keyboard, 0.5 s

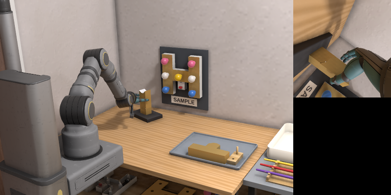R -58 654 1921, 76 24 60, -62 2 78, 63, tips 12 0 105, 17 76 106, 3 75 106. Base. Camera 759, -2 32 95, 100 5 0

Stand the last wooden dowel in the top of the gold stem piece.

> d45 r24 s62 k5 e12 j8 x16 thumb 0 12 0 index 1 -11 0 middle 0 -13 0
